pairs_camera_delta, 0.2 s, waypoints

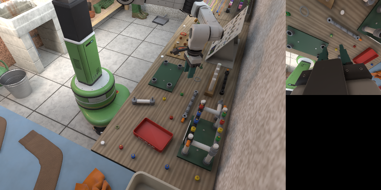R 238 -116 990, -1 67 74, 21 72 -66, 40. Base. Camera 837, 1 -68 -74

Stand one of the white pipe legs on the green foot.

position x=+50 y=+2 z=+15 rotation rx=+0.1 ry=-4.4 rz=-5.5 | base forward=+0 left=+0 turn_left=+0.0
